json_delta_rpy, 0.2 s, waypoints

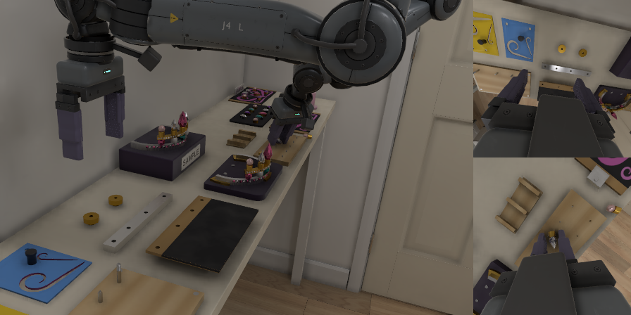R 260 -273 850, 31 -29 -91, -68 -73 0, 26. L 426 269 991, 0 0 -100, 0 -100 0, 94. Base. Camera 29 817 1247, 27 -88 -38, -94 -33 8

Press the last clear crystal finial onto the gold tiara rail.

{"right": {"position": {"x": 0.4, "y": -0.2, "z": 0.2}, "rotation": {"roll": 0.0, "pitch": 0.0, "yaw": 0.1}, "grip": 0.00}, "left": {"position": {"x": -0.1, "y": 0.0, "z": 0.0}}}
